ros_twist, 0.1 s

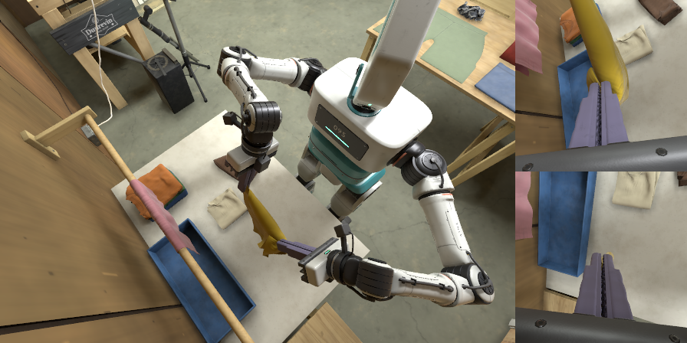R 491 -41 466, 31 1 -95, -95 -4 -31, 2. L 504 147 415, 28 -68 -68, -90 7 -43, 2. Base. Camera 611 214 1152, -24 -35 -91, -78 62 -4

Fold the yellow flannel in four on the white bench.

right_twist: {linear: {x: 0.000, y: 0.000, z: 0.000}, angular: {x: 0.00, y: 0.00, z: 0.00}}
right_gripper: {position: 0.004}
left_twist: {linear: {x: -0.003, y: -0.022, z: -0.083}, angular: {x: -0.20, y: 0.25, z: 0.21}}
left_gripper: {position: 0.005}
cmd_vel: {linear: {x: 0.000, y: 0.000}, angular: {z: 0.00}}
